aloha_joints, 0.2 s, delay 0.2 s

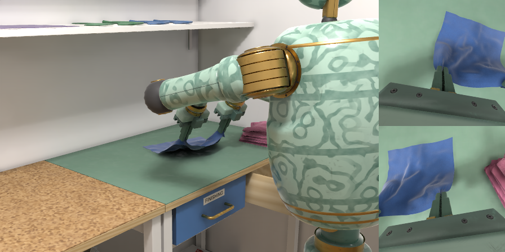R joints 56 21 -50 93 63 -110 83, 602 -133 890, 48 -1 -88, -1 -100 1, 2. L joints 81 17 -86 84 74 -91 97, 604 45 891, 48 -1 -87, -2 -100 0, 2. Torso joints 305. Base. Camera -604 985 1312, 76 -61 -24, -62 -78 0
[1.420, 0.291, -1.505, 1.474, 1.284, -1.586, 1.700, 0.02, 0.982, 0.361, -0.868, 1.618, 1.096, -1.922, 1.448, 0.02, 0.305, 0.000, 0.000, 0.000]

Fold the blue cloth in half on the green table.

[1.461, 0.377, -1.504, 1.667, 1.380, -1.734, 1.875, 0.04, 0.993, 0.345, -0.861, 1.721, 1.199, -2.071, 1.539, 0.02, 0.305, 0.000, 0.000, 0.000]
